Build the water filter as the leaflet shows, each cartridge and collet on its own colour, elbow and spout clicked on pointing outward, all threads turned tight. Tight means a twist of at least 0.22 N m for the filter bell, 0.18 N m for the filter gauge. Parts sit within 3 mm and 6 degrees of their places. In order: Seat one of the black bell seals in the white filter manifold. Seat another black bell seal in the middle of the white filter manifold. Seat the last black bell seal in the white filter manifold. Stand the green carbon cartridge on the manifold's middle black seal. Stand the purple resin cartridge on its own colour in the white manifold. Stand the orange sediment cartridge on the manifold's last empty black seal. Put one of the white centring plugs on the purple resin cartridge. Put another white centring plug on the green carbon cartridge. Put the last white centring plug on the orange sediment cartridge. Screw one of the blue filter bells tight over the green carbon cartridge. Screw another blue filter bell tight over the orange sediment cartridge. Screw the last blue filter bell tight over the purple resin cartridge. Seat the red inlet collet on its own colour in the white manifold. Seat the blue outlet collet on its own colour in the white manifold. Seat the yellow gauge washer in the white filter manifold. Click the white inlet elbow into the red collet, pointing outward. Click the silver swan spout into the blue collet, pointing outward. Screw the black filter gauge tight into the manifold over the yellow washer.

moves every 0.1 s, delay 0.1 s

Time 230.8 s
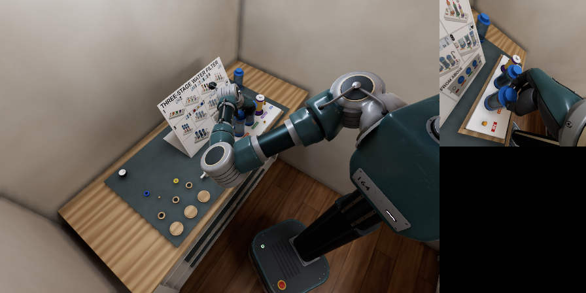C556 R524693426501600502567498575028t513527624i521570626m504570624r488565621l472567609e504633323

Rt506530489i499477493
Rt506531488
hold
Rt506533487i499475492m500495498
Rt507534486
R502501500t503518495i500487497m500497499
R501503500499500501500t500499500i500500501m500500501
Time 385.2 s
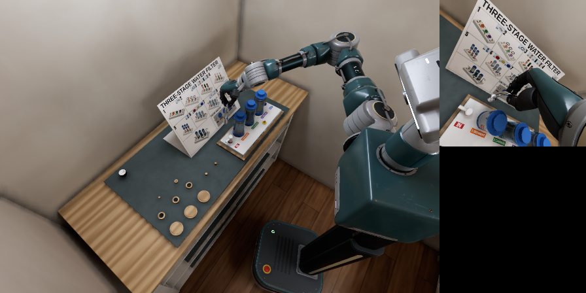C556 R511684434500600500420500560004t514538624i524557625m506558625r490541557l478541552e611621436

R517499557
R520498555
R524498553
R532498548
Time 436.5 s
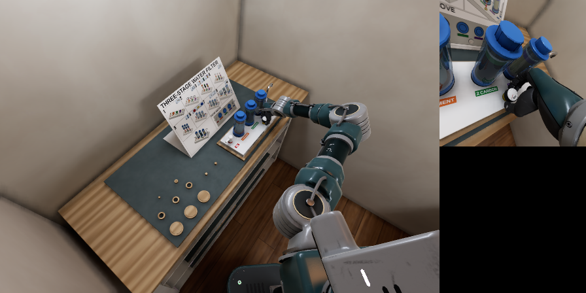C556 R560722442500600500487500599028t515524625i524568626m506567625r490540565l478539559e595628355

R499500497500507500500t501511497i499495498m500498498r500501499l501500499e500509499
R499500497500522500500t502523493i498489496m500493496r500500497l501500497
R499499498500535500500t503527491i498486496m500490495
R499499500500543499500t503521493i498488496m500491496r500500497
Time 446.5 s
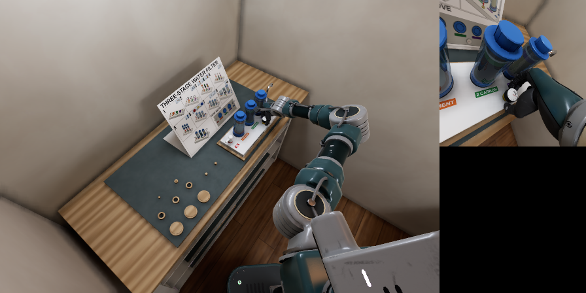C556 R559722442500600500488500599034t515522624i524571625m506571625r490540566l479539560e595630355

Rt500499500i500495500
Rt501515496i499494498m499497498r500501498l500501499
Rt503529490i498488495m499491495r500500497l500500497
Rt504539484i497483493m499487492l501500497
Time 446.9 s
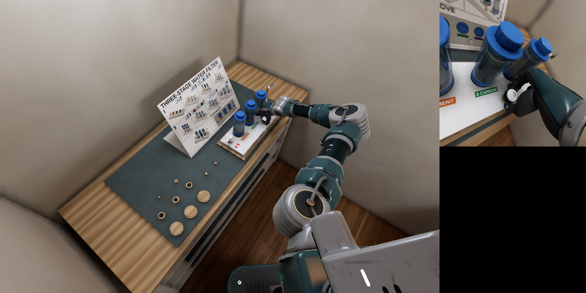C556 R559722442500600500487500599026t515524624i524566626m506566625r490540565l479539559e594629355

R499499498500503500500t504537485r500500497l501500497
R499499498499516500500t504538484i497480493m500484493r500500497l501501497e499513499
R498499498500530500500t505537485r500500497
R498499499500539500500r500500497l500500498
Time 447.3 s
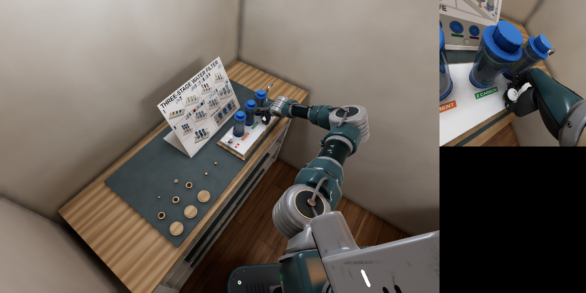C556 R559722442500600499500501600025t514526624i525566625m506566624r490540562l479540555e595630355

R498499499500541500500r500500497l500500498
R498499499500542500500e477519513
R498499499500542499500
R499499499499537499500t507537484r500501498l500501498
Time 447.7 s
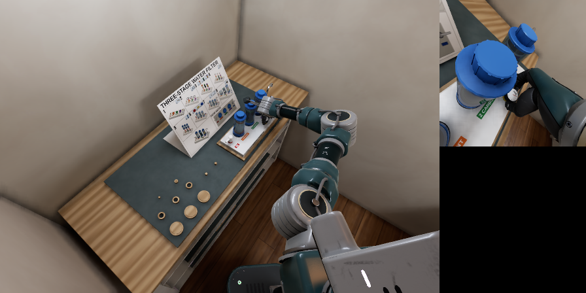C556 R559722441499600500553500585025t513526624i525566625m507566624r490540559l479540553e590637357

R499498499499530500500
R499498499500526500500
R499498499500525500500t508537484r499501499l500501499
R499498499499525500500
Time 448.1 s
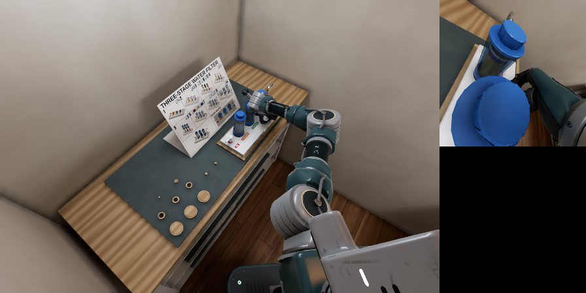C556 R559722441500600501583500556025t513526624i525566625m507566624r491540557l479541551e582641361

R499498499499524500500
R498498500500516500500r500502499
R499498500500507500500
R499498499500501500500
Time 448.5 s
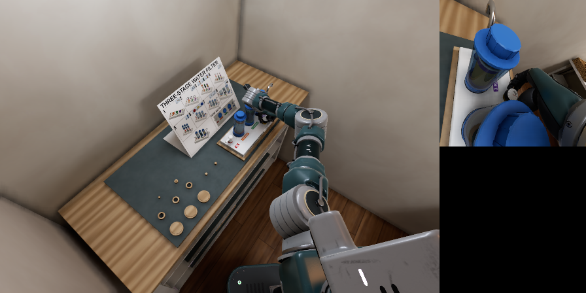C556 R559722441500600500595500531025t514526624i525566625m507566624r490542556l478542551e573643364

hold
hold
Rt505522494i497489497m499491497
Rt500502500i500499500m500499500
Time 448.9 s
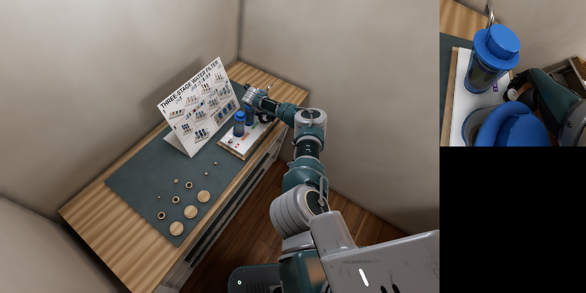C556 R559722441500600500595500530025t514526624i525566625m507566624r490543556l478542551e573643364

Rt500499500i500501500m500501500
R499499500500496500500t500499500i501501500m501502500
R499499499500480500500t500499500i500502500m500502500
R499499499500462500500t500498500i500503500m500502500
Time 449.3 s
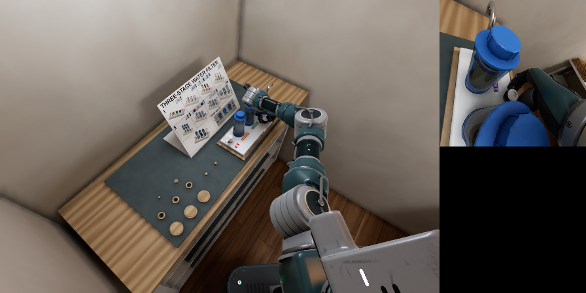C556 R559722442500600500594500534030t514523624i525568626m507569625r490543556l478542551e573643364

R500499497500452500500t501495500i499506500m500506500r500499502l500499501e540492481
R500499498501450500500t501496500m500507500r500498506l500498505
R500500498501450500500t501498500i499503500m500504500r500499505l500498504
R499500499501450500500m499500500r500499503l501499506
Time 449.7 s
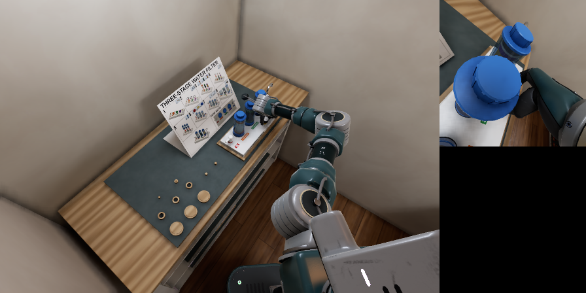C556 R559722442500600500555500584040t515519625i525573626m507575625r490541559l478540553e587639358

R499500498500453501500i499500500r500500502
R499500498500456501500t500501500r500500502l501500504e506479500
R500499499501467501500t500507500i500493500m500495500r500499505e497475506
R500498500501483500500t500512500i500488500m500490500
